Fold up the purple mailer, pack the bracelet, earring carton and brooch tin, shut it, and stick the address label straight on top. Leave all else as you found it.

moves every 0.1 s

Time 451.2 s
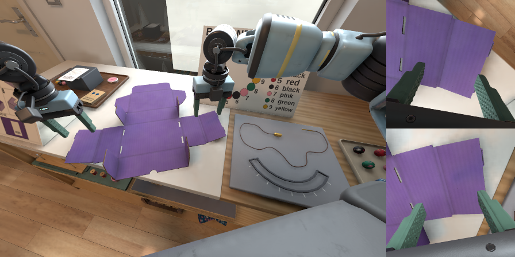C549 R514582340493600498598508517073e589527310 L415582320507600501403507476072e377532251 E487549

R484494496497524502503e495499500 L511493486499476500505e496493493
R479492496496529502500e488494502 L514492482499470499500e496493491
R479493496496530502503e487493502 L515492481498469498500e496493491
R477493496496530503500e486494502 L515492482498469498500
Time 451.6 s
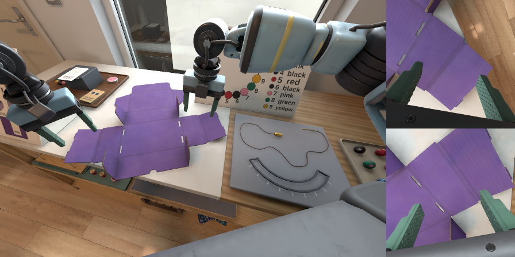C549 R505578338488599496596510475078e584524311 L421578312509600502422508438075e375528247 E487549

R477497496495530503504e487498502 L515495482497469499504
R474498496495530503500e485498502 L517495484497469499500
R471501496494529503506e482498502 L519497485498469498500
R468506495493529504500e480503503 L520499486498469498500
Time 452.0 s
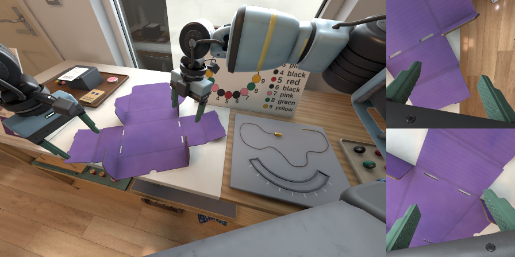C549 R494578336482598494576510435088e577523312 L429576305510599502458507409079e374526245 E487549

R464509495493529505508 L521500487497470498500
R459514495492529505500 L523503488497470498500
R456516495492528506507 L523505489497470498500
R455519494491528506500 L522510489497471498500
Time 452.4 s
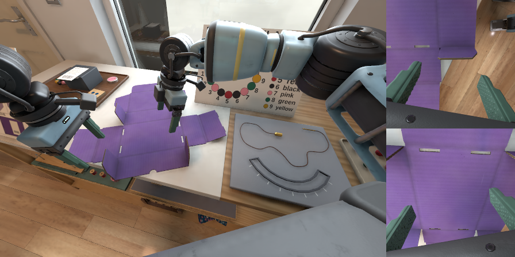C549 R478583334472596492546506411103e566527313 L437577300512599502497503400079e375525246 E487549

R460521495492526506500 L520516491498475499500e504499506
R474530497495517504500 L513528494499485499500
R488537499498507502500e490518501 L505534498
R497535499500502501500e496515501 L500525500
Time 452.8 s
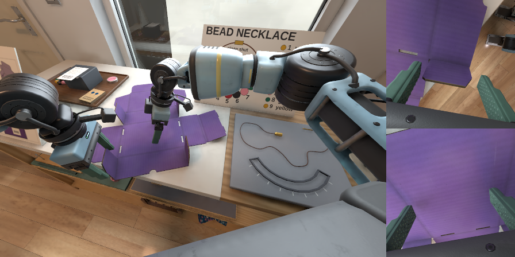C549 R466597332465593492521499402103e558534313 L443589298513599503520500402079e376528248 E487549

R500526500 L499509501500500500500
R500500500500500500500 L500499499
hold
L500499500
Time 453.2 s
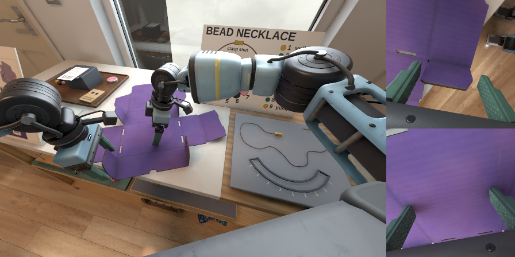C549 R466598333465593493520500402103e558535313 L443590298513599503521500402079e376529248 E487549

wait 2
R500503500
R500506500
R501509500
R501511500 L499501502
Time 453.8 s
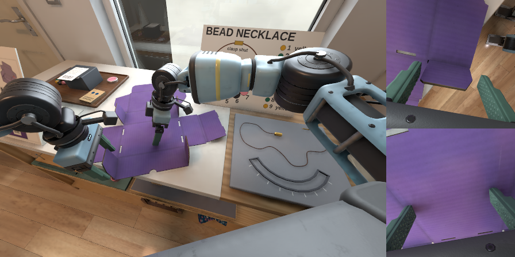C549 R466598333464593493520500402103e558536314 L443590298513599503520500402079e375529249 E487549

R501512500 L498504507
L498505511
L498500511
L498493510
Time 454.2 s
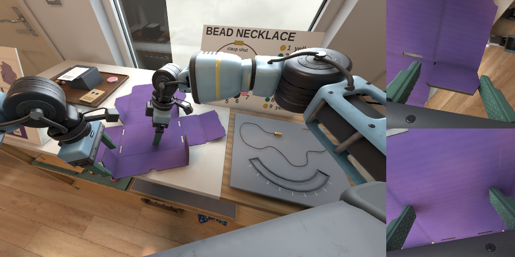C549 R466598333464593493520500402103e558536314 L442590301513599503520500402080e376529250 E487549

L497488512
L497487515
R501512499500499499500 L496487519
L495487522
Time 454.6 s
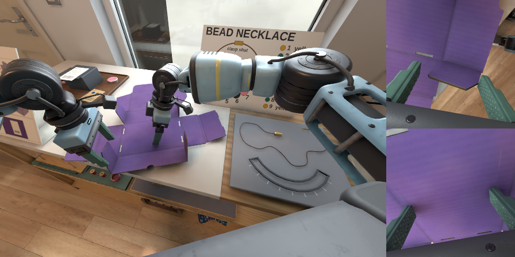C549 R466598333464593493520500402103e558536314 L441585305514599502520499402080e378528252 E487549

L494490527
L494494528501499500500
L495498520
hold
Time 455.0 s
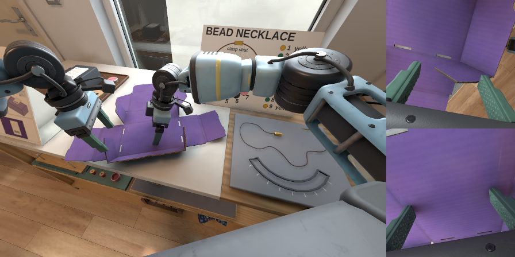C549 R466598333464593493520500402103e558536314 L440580314514599501521498402080e381526256 E487549

hold
hold
L498504512502501500500
L497504520501502500500e507499508
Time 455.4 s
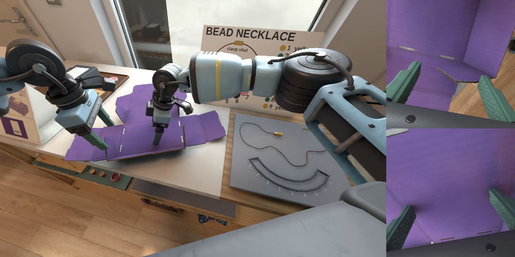C549 R466598334464593493520500402103e558536314 L439580317514599502520499402080e381527257 E487549

L496506524
L495509524
L495512523
L496514521
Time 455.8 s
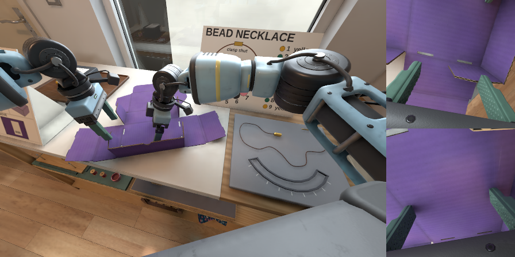C549 R466599333464593493520500402103e558536314 L438582326514599501519498402079e386528261 E487549

L497514513
R502508497500499498476 L498512505
R505491492501499494500
R509471485501500491463
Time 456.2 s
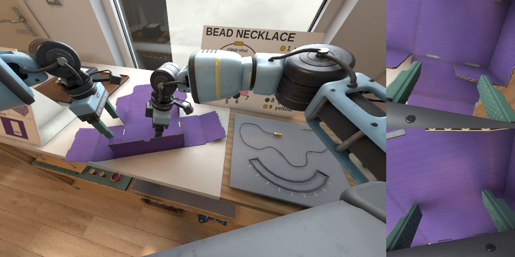C549 R467595331469595494520500402077e558534313 L437583328515599501519498402079e387529263 E487549

R508453483501500493500
R507451480501500495488
R507463471
R507481463
